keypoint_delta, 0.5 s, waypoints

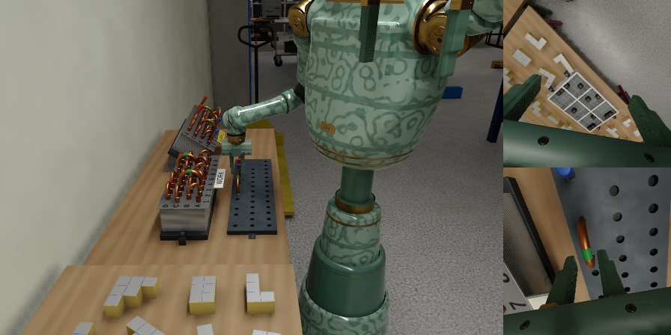R -65 642 1318, 0 100 0, 100 0 -1, 26. L 194 90 507, 0 100 0, 54 0 -84, 110. Base. Camera 727, -1 43 90, 100 2 0

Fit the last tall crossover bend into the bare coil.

R500522499508500502492500502 L500500500
